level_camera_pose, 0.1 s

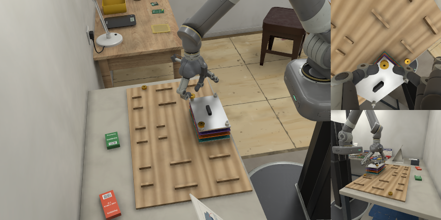R 55 846 1095, 0 100 0, 67 0 74, 33, tips 0 -29 158, 30 123 158, 0 27 160, -30 122 159. Base. Camera 966, -4 65 76, 100 7 0
R514711524500600500567500574033t500500500i500500500m500500500r500500500 B500500500

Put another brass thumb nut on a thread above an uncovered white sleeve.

R515709525500600500555500584034t500499500r500502499
